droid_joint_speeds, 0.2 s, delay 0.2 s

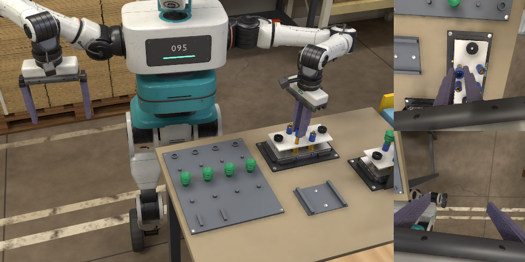R joints -12 126 31 105 -52 95 -150, 370 -348 256, 0 0 -100, 0 -100 0, 128. L joints 85 76 -69 121 -83 104 -25, 363 343 112, 0 0 -100, -95 -33 0, 19. Torso joints 338. Base. Camera 1365 -159 991, -76 14 -64, 17 99 1

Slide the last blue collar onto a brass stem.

[0.00, 0.00, 0.00, 0.00, 0.00, 0.00, 0.00, 0.00, -0.05, 0.02, -0.02, 0.02, -0.04, -0.06, -0.01, 1.00, 0.000, 0.000, 0.000, 0.00]
